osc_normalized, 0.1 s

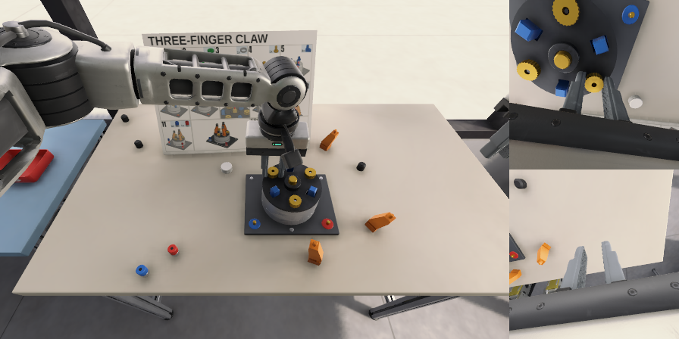R 398 -437 193, -1 0 -100, 1 -100 0, 22. L 428 -41 96, 0 0 -100, 3 100 0, 24. Base. Head 0 52. Camera 115 0 495, 62 0 -78, 0 -100 0

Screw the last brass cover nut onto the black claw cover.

[0.000, 0.000, 0.000, 0.000, 0.000, 0.000, 0.60, 0.000, 0.000, 0.000, 0.002, 0.004, -0.335, 1.00, 0.000, 0.000, 0.000, 0.000, 0.000]
